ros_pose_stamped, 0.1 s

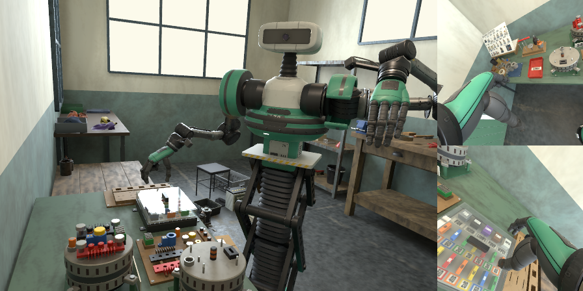R 270 -410 136, 4 -3 -100, 83 -55 5, 69, tips 15 4 124, 24 89 125, 7 89 125, -10 40 66, -22 39 59. L 379 330 439, 0 0 -100, -100 0 0, 96, tips 15 12 123, 21 -106 124, 4 -106 125, -13 -107 122, -28 -104 102. Base. Camera 1162 345 554, -86 -46 -22, -49 87 6
right_pose: {position: {x: 0.2703, y: -0.4100, z: 0.1359}, orientation: {x: 0.880, y: 0.474, z: 0.011, w: 0.025}}
right_gripper: {position: 0.0693}
right_thumb: {thumb_x: 0.0145, thumb_y: 0.0043, thumb_z: 0.1244}
right_index: {index_x: 0.0242, index_y: 0.0885, index_z: 0.1251}
right_middle: {middle_x: 0.0067, middle_y: 0.0886, middle_z: 0.1252}
right_ring: {ring_x: -0.0096, ring_y: 0.0404, ring_z: 0.0656}
right_little: {little_x: -0.0216, little_y: 0.0387, little_z: 0.0594}
left_pose: {position: {x: 0.3794, y: 0.3301, z: 0.4395}, orientation: {x: -0.707, y: 0.707, z: -0.001, w: 0.000}}
left_gripper: {position: 0.0960}
left_thumb: {thumb_x: 0.0151, thumb_y: 0.0120, thumb_z: 0.1231}
left_index: {index_x: 0.0211, index_y: -0.1057, index_z: 0.1242}
left_middle: {middle_x: 0.0040, middle_y: -0.1062, middle_z: 0.1253}
left_ring: {ring_x: -0.0125, ring_y: -0.1069, ring_z: 0.1215}
left_little: {little_x: -0.0281, little_y: -0.1044, little_z: 0.1022}
base: {forward: 0.0000, left: 0.0000, turn_left: 0.000}

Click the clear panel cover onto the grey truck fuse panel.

right_pose: {position: {x: 0.2531, y: -0.4593, z: 0.1467}, orientation: {x: 0.880, y: 0.473, z: 0.014, w: 0.028}}
right_gripper: {position: 0.0701}
right_thumb: {thumb_x: 0.0146, thumb_y: 0.0038, thumb_z: 0.1244}
right_index: {index_x: 0.0242, index_y: 0.0889, index_z: 0.1251}
right_middle: {middle_x: 0.0066, middle_y: 0.0891, middle_z: 0.1252}
right_ring: {ring_x: -0.0097, ring_y: 0.0399, ring_z: 0.0661}
right_little: {little_x: -0.0214, little_y: 0.0388, little_z: 0.0595}
left_pose: {position: {x: 0.3789, y: 0.3302, z: 0.4395}, orientation: {x: -0.707, y: 0.707, z: -0.001, w: 0.000}}
base: {forward: 0.0001, left: -0.0001, turn_left: 0.000}
